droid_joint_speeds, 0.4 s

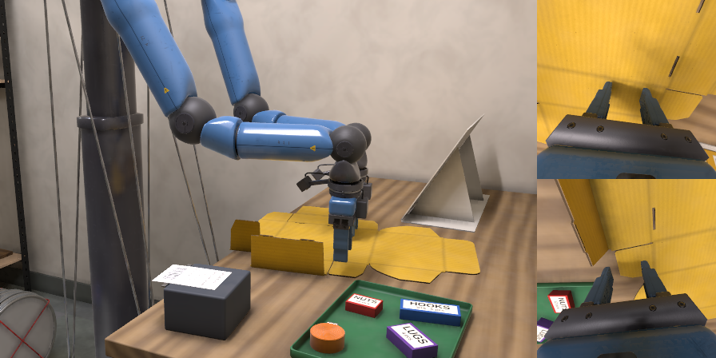R joints -10 22 69 5 -91 2, 556 -113 54, -2 8 -100, -14 99 8, 50. L joints -13 14 76 0 -90 21, 508 119 27, 0 0 -100, -14 99 0, 50. Torso joints 770. Base. Camera 851 -1165 454, -39 89 -23, 91 41 1

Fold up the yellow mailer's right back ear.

[-0.01, 0.02, -0.17, 0.00, 0.15, 0.00, 0.47, 0.05, 0.06, -0.09, 0.00, 0.02, -0.05, 0.47, 0.000, 0.000, 0.000, 0.000]
